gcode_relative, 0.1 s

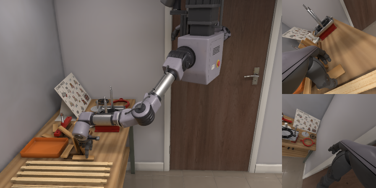R 293 -341 552, 0 0 -100, 100 0 0, 96, tips 15 -12 123, 26 105 124, 5 106 125, -16 106 122, -40 102 103. L 411 574 48, 8 5 -100, -59 81 0, 58, tips 15 -10 124, 24 -83 125, 5 -83 125, -11 -40 66, -27 -38 59. Base. Camera -474 1327 815, 53 -77 -36, -83 -55 -3

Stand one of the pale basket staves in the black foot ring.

T2 G91 G1 X-0.2 Y0.0 Z-4.1 A0.0 B0.0 C0.0 S47.3
T2 M100 (thumb) 0.0 -2.0 0.0
T2 M100 (index) 0.0 2.0 0.0
T2 M100 (middle) 0.0 1.0 0.0
